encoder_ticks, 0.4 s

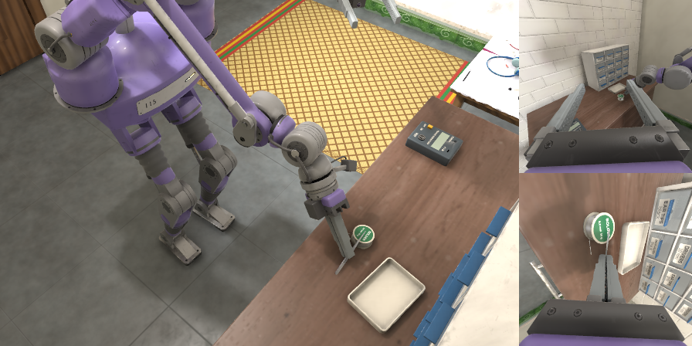R joints -9 44 129 -21 47 122, 675 -123 784, 62 -15 -77, 74 -19 64, 1. L joints 30 9 133 92 71 84, 477 215 1060, 75 -66 -7, -66 -75 -1, 80. Torso joints 287. Camera 819 -563 1569, -41 48 -78, 77 64 0
1948,2550,3521,1811,2577,3438,1,2391,2156,3560,3094,2860,3000,80,287

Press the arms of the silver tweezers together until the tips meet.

1948,2550,3521,1811,2577,3438,14,2391,2156,3560,3094,2860,3000,80,287
